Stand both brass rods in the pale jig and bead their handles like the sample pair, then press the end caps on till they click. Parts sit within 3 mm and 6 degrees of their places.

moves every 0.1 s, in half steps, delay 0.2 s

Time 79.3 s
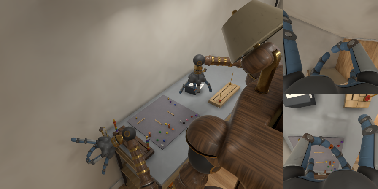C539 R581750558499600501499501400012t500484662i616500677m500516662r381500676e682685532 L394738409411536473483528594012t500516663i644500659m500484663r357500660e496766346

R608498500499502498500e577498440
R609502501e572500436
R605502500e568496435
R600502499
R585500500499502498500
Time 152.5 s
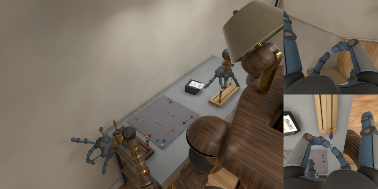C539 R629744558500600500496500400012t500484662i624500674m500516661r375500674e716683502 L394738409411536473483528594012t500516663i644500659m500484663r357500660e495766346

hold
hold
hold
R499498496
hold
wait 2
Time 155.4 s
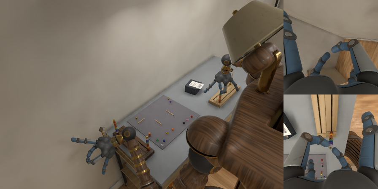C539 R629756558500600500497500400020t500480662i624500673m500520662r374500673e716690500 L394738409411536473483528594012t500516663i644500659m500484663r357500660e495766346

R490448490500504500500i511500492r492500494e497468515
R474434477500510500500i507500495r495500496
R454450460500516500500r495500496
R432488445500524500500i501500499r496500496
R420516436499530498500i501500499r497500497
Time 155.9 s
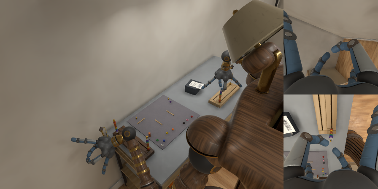C539 R627746556500600500493500400023t500479663i645500659m500521663r359500662e716684502 L394738409411536473483528594012t500516663i644500659m500484663r357500660e496765346

R419526435497530500500r497500497e451532545
R419526435498530501500r495500496e452504549
R420524433501530502500e450488553
R420524433501530502500r497500497e442506552
R419524435498530501500
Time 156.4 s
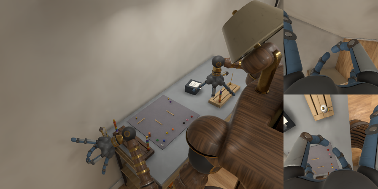C539 R605749540501600500466500406023t500479663i644500660m500521663r357500660e705688514 L393739409411536473483528594012t500516663i644500659m500484663r357500660e495766346

R419524435498530501500
R419526435498530501500
R419524435498530501500
R420524433500530500500e406522546
R420524433501528502500e400500548
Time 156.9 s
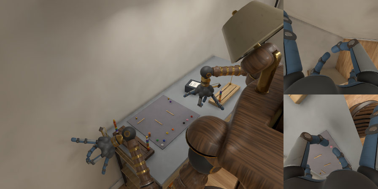C539 R583756523501600500440500420023t500479663i644500660m500521663r354500657e686696527 L393738409411536473483528594012t500516663i644500659m500484663r357500660e495766346

R419524435501528502500e398518536
R419524435498530501500e393544520
R420524433498530501500e393544515
R421526435501530502500e388512521
R420526436501530502500e388510514
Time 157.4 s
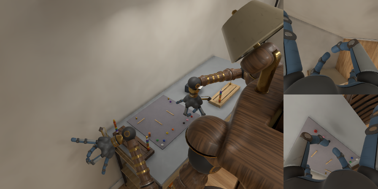C539 R560764505501600500420501440023t500479663i644500660m500521663r354500657e657703538 L393739409411536473483528594012t500516663i644500659m500484663r357500660e496765346

R420524436500530503500e391532496
R421524435498530501500e395546485
R421524435500530503500e396544476
R420524436500530503500
R420526436500530503500e397518475
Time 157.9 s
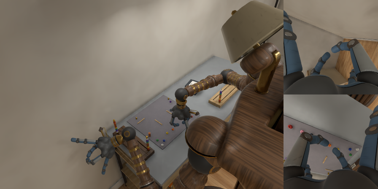C539 R537771488501600500406501466023t500479663i644500660m500521663r354500657e626711539 L393739409411536473483528594012t500516663i644500659m500484663r357500660e496766346

R421526435501528502500e396498479
R424524438501528502500e404506470
R426522441500528503500e416522460
R438518452500524503500e436524462
R457512466500516503500e456516471
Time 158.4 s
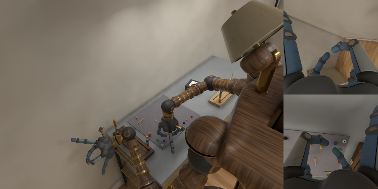C539 R514779470502600501400502495023t500479663i644500660m500521663r354500657e596716531 L393739408411536473483528594012t500516663i644500659m500484663r357500660e496765346

R476506480500508503500
hold
R501500502
hold
R503498500
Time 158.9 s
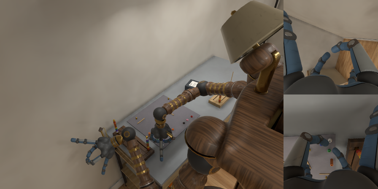C539 R503782462501600500400501509023t500479663i644500660m500521663r354500657e585720525 L393739408411536473483528594012t500516663i644500659m500484663r357500660e496766346

hold
hold
R504498502
R505498503
hold
hold
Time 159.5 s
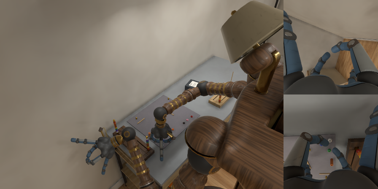C539 R503782462501600500400501508023t500479663i644500660m500521663r354500657e585720525 L393739408411536473483528594012t500516663i644500659m500484663r357500660e496766346

hold
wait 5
R503510500
R501524502
R501536502498502501500
R503542500
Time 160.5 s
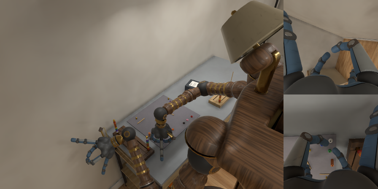C539 R503784462501600500400501508023t500479663i644500660m500521663r354500657e586720525 L393739408411536473483528594012t500516663i644500659m500484663r357500660e496766346

R503536500
R502524499
R502512499
R503502500
hold
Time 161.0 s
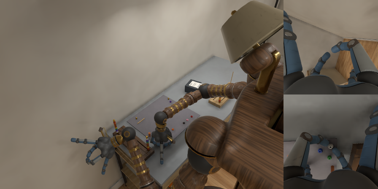C539 R503793462500600500400500509023t500479663i644500660m500521663r354500657e588725523 L393739408411536473483528594012t500516663i644500659m500484663r357500660e496766346

hold
R503500500t500502500m500498500
Rt500504500m500496500
Rt500504500
Rt500504501m500496501
Rt500504501m500496501
Rt500500499m500499500
Rt500501498i500500499m500497497r503500503
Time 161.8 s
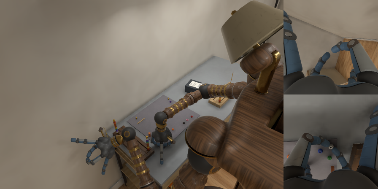C539 R503793462500600500400500509015t500483662i644500660m500518662r354500657e588725523 L393739408411536473483528594012t500516663i644500659m500484663r357500660e496766346

Rt500503496i496500503m500494494r507500506
Rt500504497i493500506m500493495r507500506
Rt500504497i493500505r508500506
R503496500i495500504r508500506e495492504
R502478499i495500503m500495497r508500506
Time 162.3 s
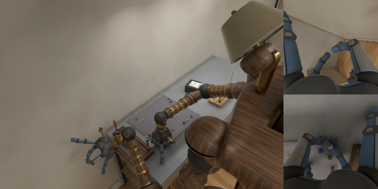C539 R503793462500600500400500509013t500484662i637500665m500516661r359500662e588725523 L393739408411536473483528594012t500516663i644500659m500484663r357500660e496766346

R503458500i493500504r508500506
R513436510500502500500i495500503r508500505
R528422521500506500500t500504498i493500504r508500505
R548434541500512500500i493500504r508500505e545478533
R566458559500516500500r508500505e569462547
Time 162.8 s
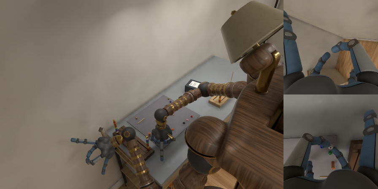C539 R504785463500600500400500510012t500484662i628500671m500516661r369500669e588721525 L393739408411536473483528594012t500516663i644500659m500484663r357500660e496766346

R575472570499520498500e584450553
R581476571499520498500t500504497i497500501m500494497e594464542
R581478571499520498500e602484528
R580478569500520497500i497500501e603490519
R578478568500520497500t500505497i496500501e601486513
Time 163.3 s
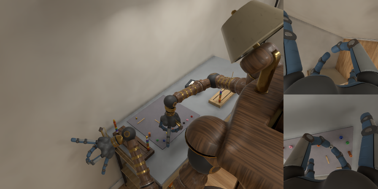C539 R521772479499600500403499525012t500484662i621500675m500516662r379500676e608712537 L393739408411536473483528594012t500516663i644500659m500484663r357500660e496766346

R577480569500520497500e604488508
R578478571502520499500e603476506
R577478569502520499500e599440515
R577478569499520498500e596438507
R577478569499520498500e600460493
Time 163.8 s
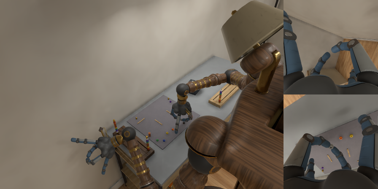C539 R543766499499600500410499543012t500485662i615500677m500516662r380500676e638708540 L393739408411536473483528594012t500516663i644500659m500484663r357500660e496766346

R578478568500520500500m499493495r500500499
R575476568502520499500
R575476568500520497500
R575478568500520497500r504500501e583474472
R575478568502520499500e577472468
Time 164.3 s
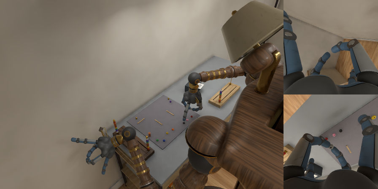C539 R565760518499600500420500560012t500485662i615500677m500516662r380500675e667697536 L393738409411536473483528594012t500516663i644500659m500484663r357500660e496766346

R575478568502518499500e570478466
R575478568502520499500e565480465
R575478568500520500500e559478465
R575476568500520500500
R575476568502520499500
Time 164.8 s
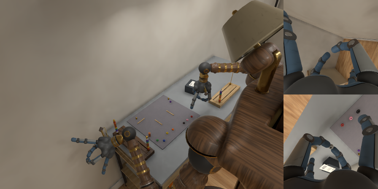C539 R586755537500600500433500574012t500484662i615500677m500516662r384500676e690691526 L394738409411536473483528594012t500516663i644500659m500484663r357500660e496766346

R575476568502520499500
R575476568502520499500e534478475
R576478565502520499500e529474479
R574480566502520499500
R575484568502520499500
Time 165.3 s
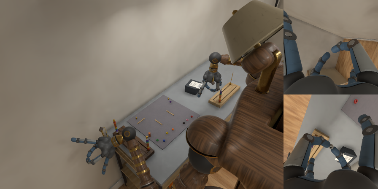C539 R608749557499600499448500586012t500484662i615500677m500516662r384500676e703686516 L394738409411536473483528594012t500516663i644500659m500484663r357500660e496766346

R575486568502520499500
R578490568502520499500e512484490
R578494568502520499500e509486492
R577496569502520499500e506492495
R575498568502520499500e501490502
